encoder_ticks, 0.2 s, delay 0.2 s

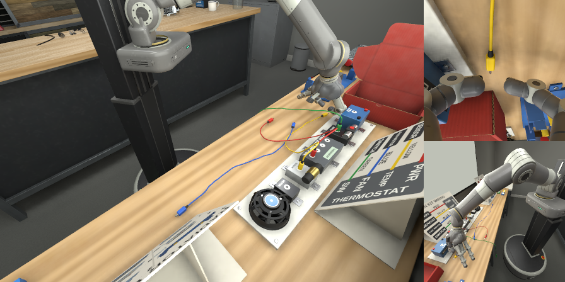R joints -22 68 -32 76 63 53 166, 781 116 862, 26 33 -91, -70 72 6, 22, tips 0 -24 158, 30 125 157, 0 22 160, -30 124 157. Torso joints 858. Base. Camera 544 -733 1356, -25 70 -67, 95 29 -5
1798,2824,1681,2916,2760,2656,3932,22,0,-24,158,30,125,157,0,22,160,-30,124,157,858,0,0,2048

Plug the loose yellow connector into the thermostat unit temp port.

1811,2853,1699,2899,2781,2639,3907,22,0,-24,158,30,125,157,0,22,160,-30,125,157,858,0,0,2048
